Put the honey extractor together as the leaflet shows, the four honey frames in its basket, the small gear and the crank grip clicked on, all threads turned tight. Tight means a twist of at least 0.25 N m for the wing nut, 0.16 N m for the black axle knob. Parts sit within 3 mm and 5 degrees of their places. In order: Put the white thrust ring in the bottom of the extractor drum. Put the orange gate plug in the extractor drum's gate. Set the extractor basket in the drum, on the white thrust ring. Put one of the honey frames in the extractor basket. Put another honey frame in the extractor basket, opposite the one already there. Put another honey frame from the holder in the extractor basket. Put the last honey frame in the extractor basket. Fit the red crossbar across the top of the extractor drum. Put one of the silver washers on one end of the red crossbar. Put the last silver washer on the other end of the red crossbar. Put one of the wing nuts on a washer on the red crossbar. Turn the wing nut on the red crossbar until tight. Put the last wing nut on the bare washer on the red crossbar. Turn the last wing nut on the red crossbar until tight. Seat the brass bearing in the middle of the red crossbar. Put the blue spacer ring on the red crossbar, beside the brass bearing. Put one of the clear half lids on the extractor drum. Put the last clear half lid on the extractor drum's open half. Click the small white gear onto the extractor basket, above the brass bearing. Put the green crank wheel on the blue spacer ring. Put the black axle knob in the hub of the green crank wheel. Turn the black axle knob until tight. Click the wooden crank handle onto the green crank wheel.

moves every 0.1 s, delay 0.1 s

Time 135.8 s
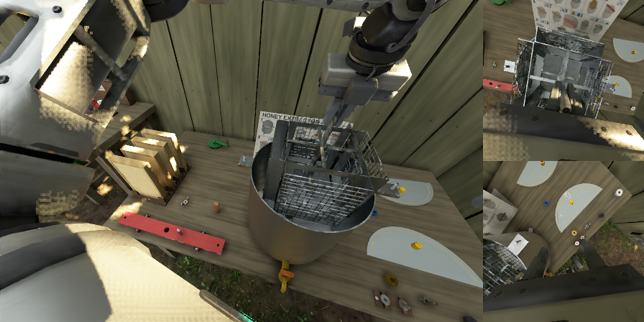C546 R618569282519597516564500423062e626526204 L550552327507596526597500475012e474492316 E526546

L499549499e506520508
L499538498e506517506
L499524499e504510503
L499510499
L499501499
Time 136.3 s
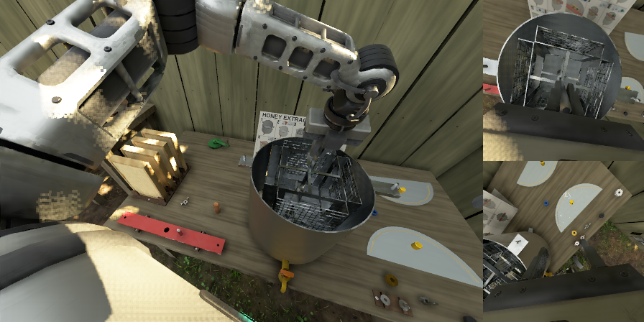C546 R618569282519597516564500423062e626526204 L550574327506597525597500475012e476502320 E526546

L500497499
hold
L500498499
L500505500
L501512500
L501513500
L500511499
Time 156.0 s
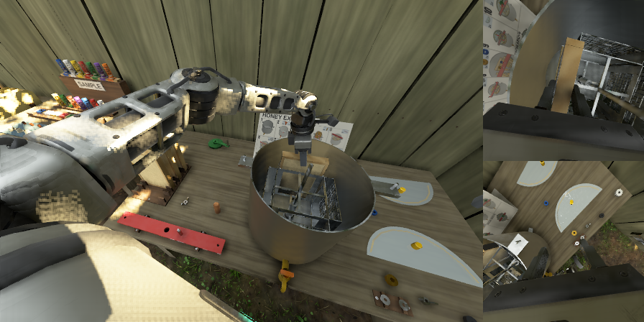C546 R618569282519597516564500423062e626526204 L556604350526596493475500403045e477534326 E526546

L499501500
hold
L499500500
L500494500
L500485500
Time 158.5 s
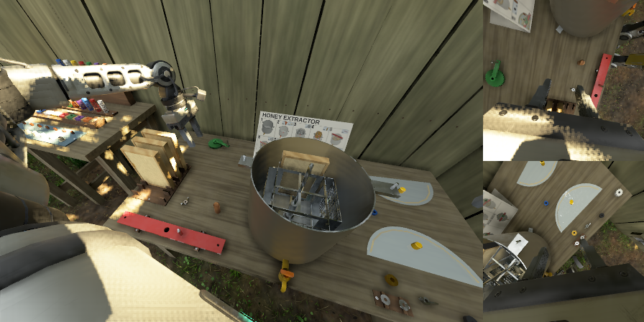C546 R618569282519597516564500423062e626526204 L457590361526596493474500404048e398527309 E526546

L438506506
L438506506500499501500
L438505507
L437505507
L441506506
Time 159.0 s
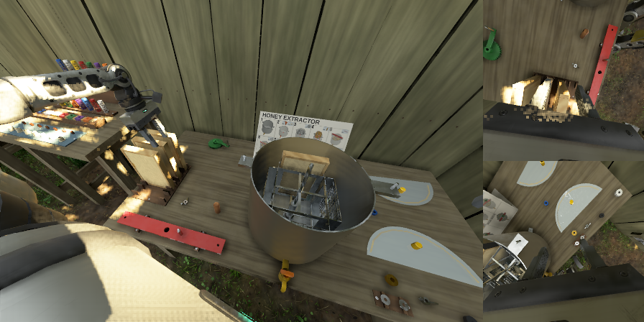C546 R618569282519597516564500423062e626526204 L423593364526596493474500403048e390529299 E526546

L447508505
L459510504
L476512503501500501500
L491510502e502498503
L498505501
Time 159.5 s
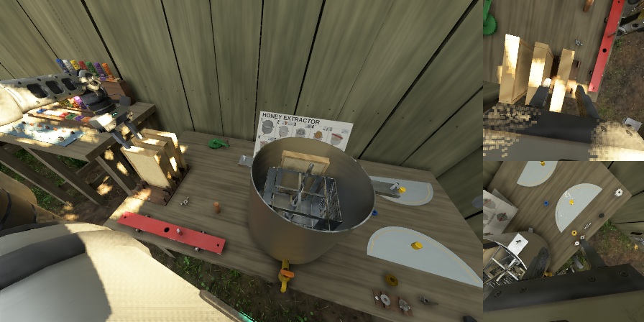C546 R618569282519597516564500423062e626526204 L399597366526596493475500403048e391530300 E526546

hold
hold
L500500500
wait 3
L500501500
hold
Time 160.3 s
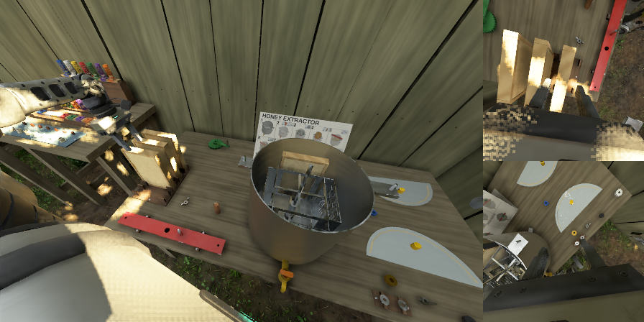C546 R618570282519597516564500423062e626526204 L398600367525597494475500403048e391531300 E526546

hold
hold
L501508500
L502517501499501500500
L502521501
L501520501
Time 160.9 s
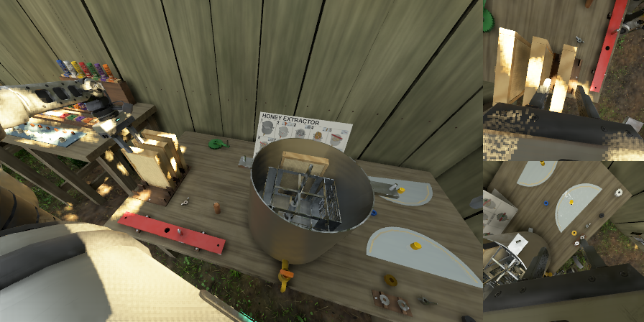C546 R618570282519597516564500423062e626526204 L398604367525597493474500403048e392532301 E526546

L500519500
L500517500
L500510500
hold
hold
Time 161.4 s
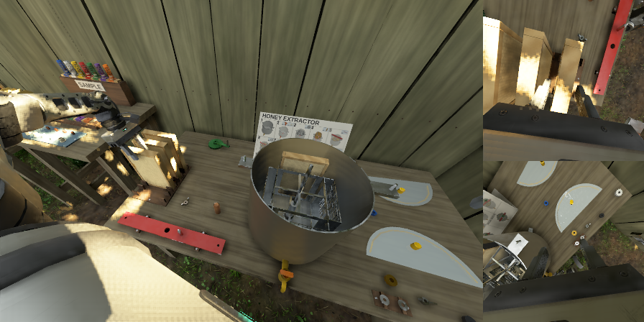C546 R618570282519597516564500423062e626526204 L399613367525597493474499404048e395534304 E526546

L500500500500500500460
L500500500500500500460
L500500500500500500461
hold
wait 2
L500489500
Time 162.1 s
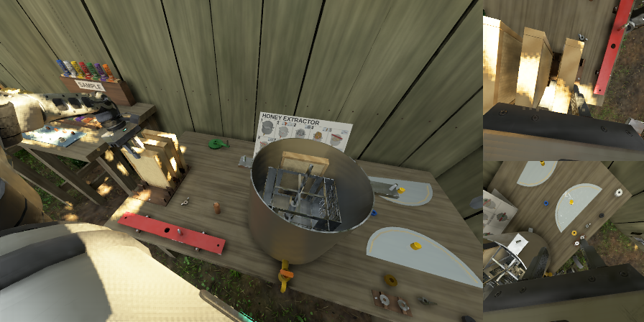C546 R618570282519597516564500423062e626526204 L399613367525597493474500404028e394534304 E526546

L500476500
L501458500
L501444500501500499500
L502438499501501499500
L505440498501502499500
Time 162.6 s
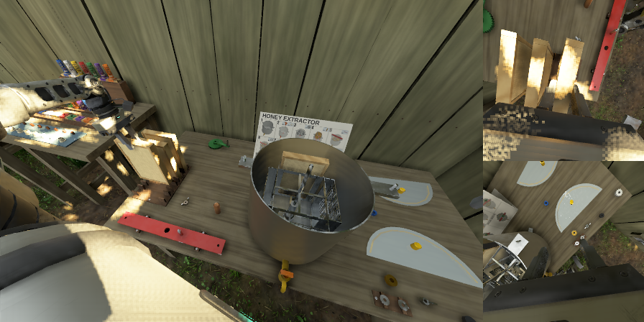C546 R618570282519597516564500423062e626526204 L399597367524597492474499404028e391531300 E526546

L510442496500504498500
L515443494500506498500
L520445491501508499500
L525448488501511499500
L531452486500514499500
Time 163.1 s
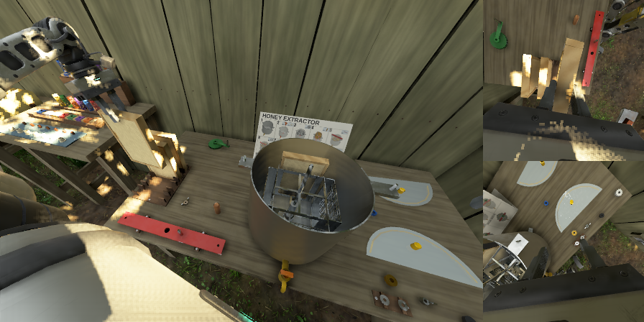C546 R618570282519597516564500423062e626526204 L404567364524597490465499406028e390527298 E526546

L535457484500515499500
L534467484501515499500e504488503
L531475485501515499500e503484501
L530479486500514500500e504481501
L536479483500517500500e506481503
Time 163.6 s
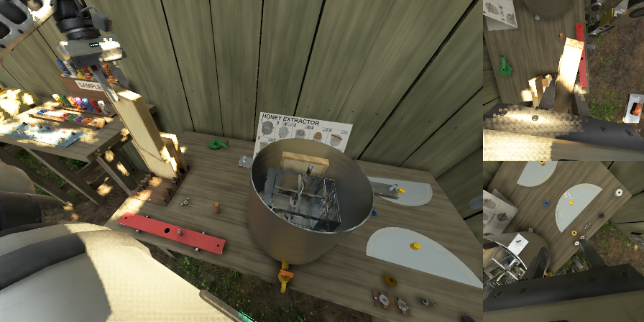C546 R618570282519597516564500423062e626526204 L421548356521597485442500419028e392522300 E526546

L544478479501522500500e508481505
L548479476501525500500e511482508
L549482476501527500500e514481510
L549484476501529500500e517481512
L549485476502530500500e520480513
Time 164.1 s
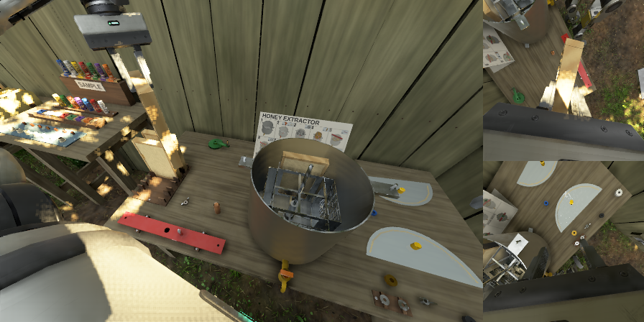C546 R618570282519597516564500423062e626526204 L441539346514597479417500444028e397512303 E526546

L549485475503533500500e524478514
L549485476503536500500e529475514
L548485476503537500500e533475514
L547486477503538499500e535476512
L547486477502539499500e537472508
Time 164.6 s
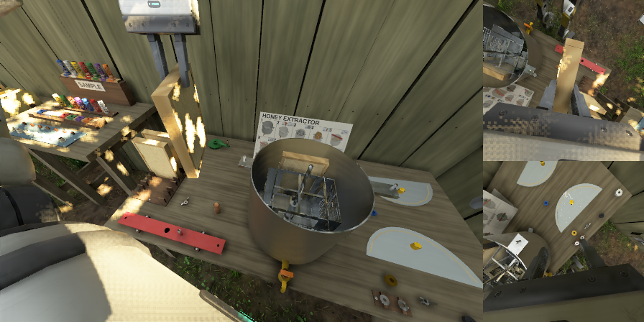C546 R618570282519597516564500423062e626526204 L467532333499598479400500502028e410500311 E526546

L547485478502539499500e541472506
L548485478501538499500e545473503
L549485478500537500500e549474499
L550485478499535501500e553474495
L550485479499533502500e555477492
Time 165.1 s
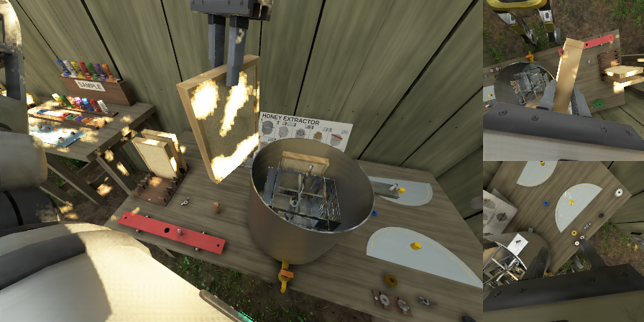C546 R618570282519597516564500423062e626526204 L495525320486598487432500573028e433486313 E526546

L550487480499531503500e557480488
L551490480499530503500e559484483
L551496480499529504500e559487477
L551502480500528505500e559495476
L548512482500526505500e556501476
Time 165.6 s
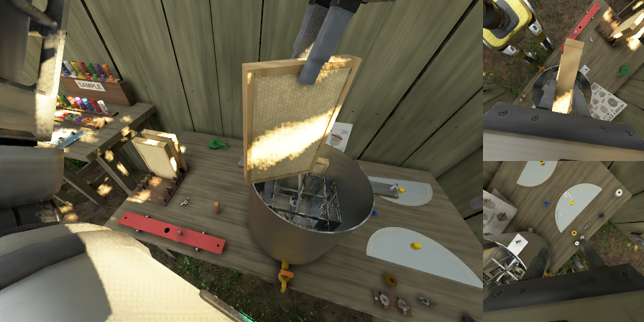C546 R618570282519597516564500423062e626526204 L523520309475597495484500599028e465476306 E526546

L545522484500524504500e550508480
L535535489501518503500e539514489
L525545492501513503500e529519498
L513551496500507502500e519519505
L505552499500503501500e512518509
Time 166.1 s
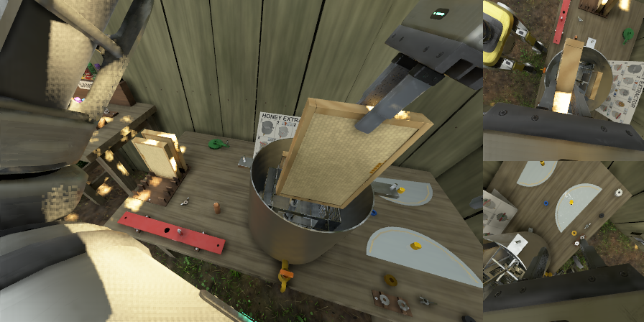C546 R618570282519597516564500423062e626526204 L544535301469595508523500597028e489481299 E526546

L501542500e507515509
L499529500e506514508
L500514500e503510506
Le502504503
hold
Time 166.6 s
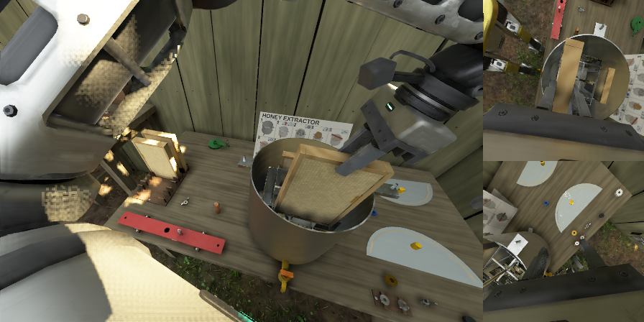C546 R618570282519597516564500423062e626526204 L546556301468595508526500597028e492489303 E526546

L499497499
L499498499500500501500
hold
L500498500
L500501500
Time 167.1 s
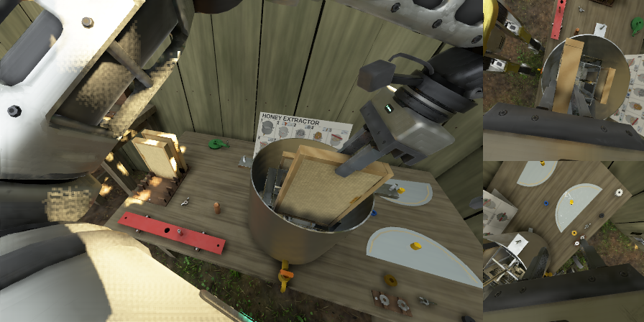C546 R618570282519597516564500423062e626526204 L546556301468594508526500597028e493489303 E526546

L499504501
L499505501
L499505502
L500505501
L500505500
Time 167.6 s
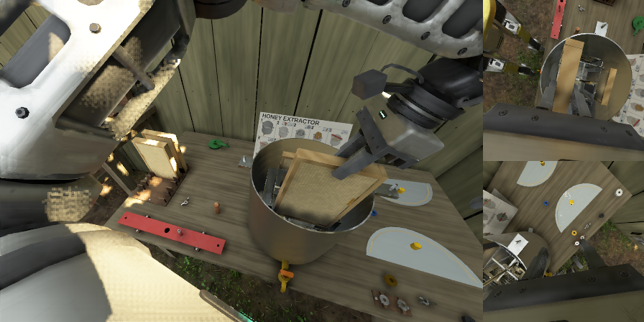C546 R618570282519597516564500423062e626526204 L545559301468594508526500597028e493491304 E526546

L500505499
L500505500
L503505500500500502500
L506504499500501502500
L503505500500501500500
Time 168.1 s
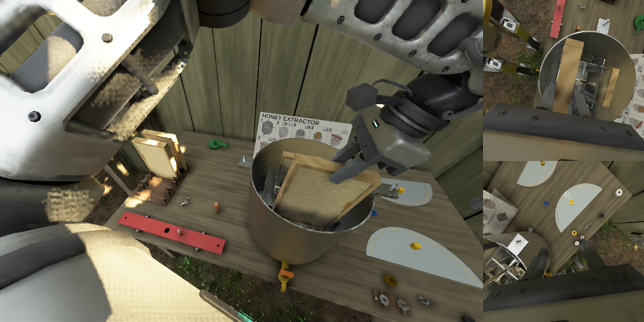C546 R618570282519597516564500423062e626526204 L546563302467594508526500597028e494493304 E526546

L496507501499501497500
L494505502
hold
L500498499
hold
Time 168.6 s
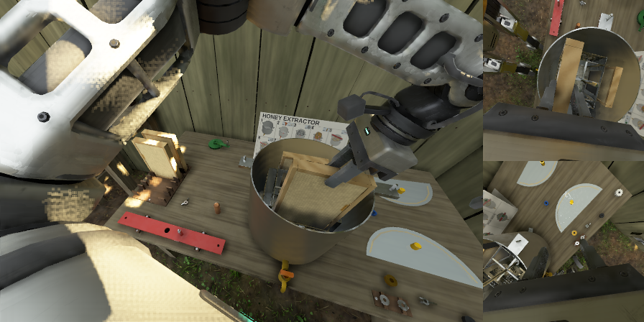C546 R618570282519597516564500423062e626526204 L545566302470595508527501596028e493494306 E526546

hold
L498504501500500499500
L496511501500500498500
L494519501499500498500
L494523501499500498500
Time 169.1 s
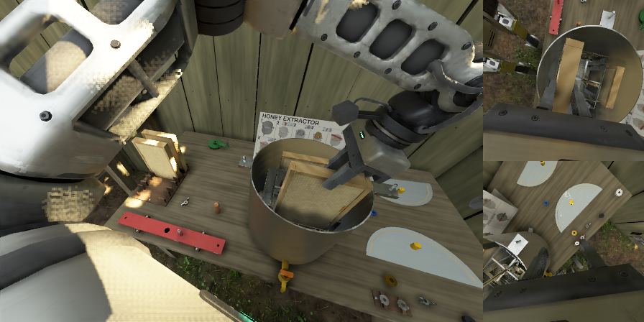C546 R618570282519597516564500423062e626526204 L544569302471595508527500596028e492494307 E526546

L496529500e501510505
L498533499500499500500e506514503
L500536499e509517502
L500536499e510519502
L500534499e509520502
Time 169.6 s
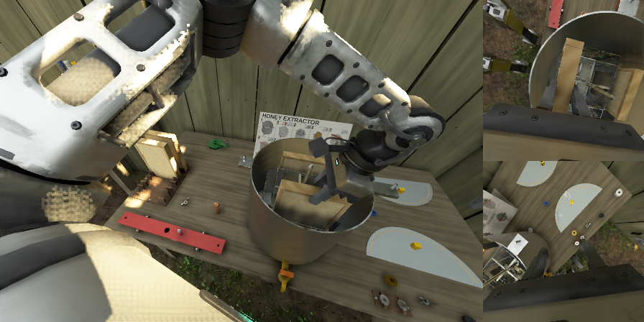C546 R618570282519597516564500423062e626526204 L543586303474596507526500596028e493501311 E526546

L500532499e507524504
L500525499e503521505
L500516500e501515504
L500509500
L500506500
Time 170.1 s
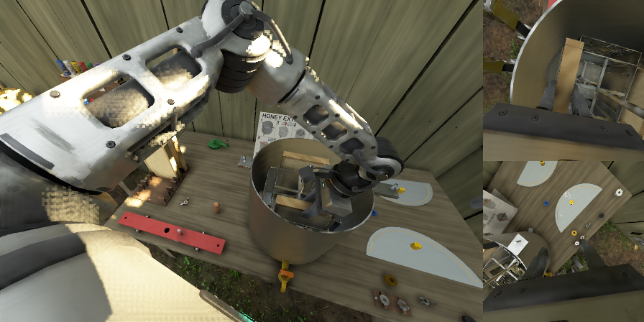C546 R618570282519597516564500423062e626526204 L543602302474596507526500596028e497513312 E526546

L500503499
hold
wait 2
L500498500
hold
hold
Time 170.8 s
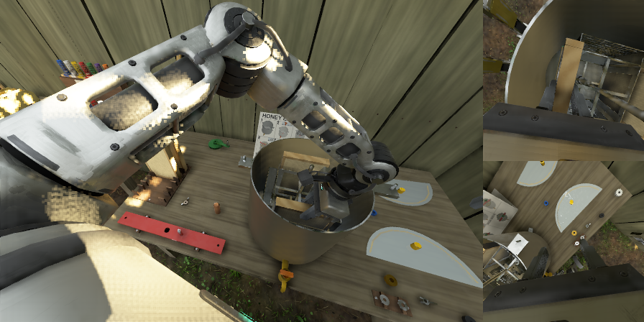C546 R618570282519597516564500423062e626526204 L543604302474596507526500597028e497514313 E526546

hold
L500498500
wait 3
L500500500500500500520
hold
L499501499
hold
